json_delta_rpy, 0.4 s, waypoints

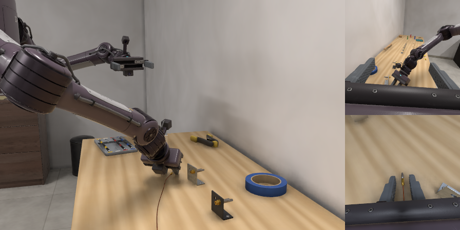R 571 -81 18, 42 63 -66, 83 -55 0, 26. L 494 115 335, 17 -98 -7, -99 -17 -2, 110. Camera 355 -1006 373, 23 95 -19, 97 -24 -1

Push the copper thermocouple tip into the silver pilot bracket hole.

{"right": {"position": {"x": -0.1, "y": 0.3, "z": -2.7}, "grip": 0.00}, "left": {"position": {"x": -0.4, "y": -0.2, "z": 0.2}, "rotation": {"roll": 0.0, "pitch": -0.1, "yaw": 0.0}}}
